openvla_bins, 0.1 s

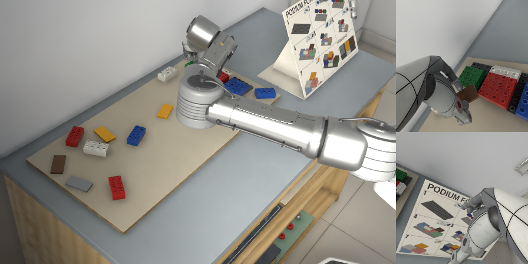R 429 -385 1516, -9 75 66, -54 -59 60, 104, tips 9 -10 133, 25 112 135, 7 113 135, -11 113 131. L -2 -206 1600, 0 72 69, 27 67 -70, 13, tips 16 -30 122, 18 -71 124, 7 -48 68, -11 -46 60. Base. Camera 979, 9 -74 -66

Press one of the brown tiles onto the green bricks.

128 128 128 128 128 128 255 128 128 128 128 128 128 128 128 128 128 128 128 130 123 134 131 115 115 0 128 128 128 128 128 128 128 128 128 128 128 128 128 128 128
